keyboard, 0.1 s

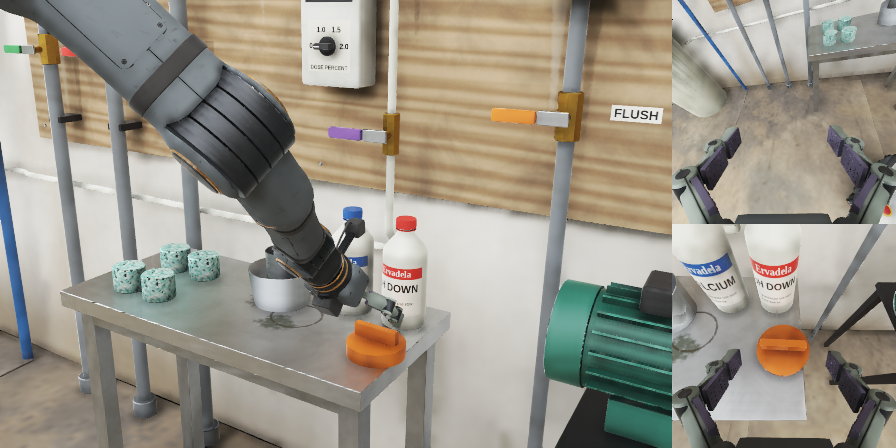R 48 455 973, 40 69 60, 84 0 -55, 104. L -857 317 836, 23 56 80, 89 22 -41, 106. Camera 543, 0 30 95, 100 0 0

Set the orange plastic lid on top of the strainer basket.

R> d5 f10 w7
